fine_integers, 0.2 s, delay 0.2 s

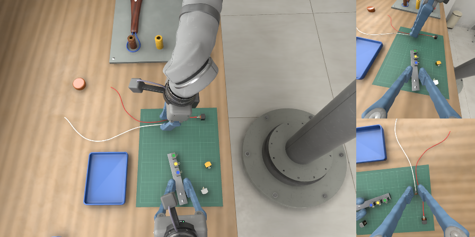R 622 -76 26, 23 -5 -97, -22 -97 0, 14. L 640 95 22, -17 -69 -70, -97 24 0, 19. Camera 648 192 696, -8 -37 -93, -96 29 -3
62203,-7579,2551,30718,-3477,3753,1365,63953,9517,2219,15114,-19218,6272,1871

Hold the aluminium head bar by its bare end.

62209,-7578,2556,30719,-3477,3755,1365,63677,8557,1607,15135,-19219,6303,855
